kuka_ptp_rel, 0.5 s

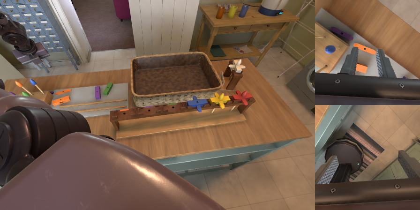R joints 140 50 -142 93 -79 29 122, 495 -363 1176, 0 0 -100, 0 -100 0, 110. L joints 123 104 -102 50 -78 -27 -75, 228 850 1090, 8 37 -93, 97 -25 -1, 33. Torso joints 839. Base. Head 36 54. Camera 113 46 1543, 47 35 -81, 59 -80 0

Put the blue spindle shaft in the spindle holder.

R: PTP_REL {A1 -0.07, A2 -0.17, A3 0.00, A4 -0.27, A5 -0.03, A6 0.16, A7 -0.14}
L: PTP_REL {A1 -1.78, A2 1.82, A3 5.51, A4 -9.95, A5 0.02, A6 -2.41, A7 -7.29}
SET_torso({t1 -0.9})
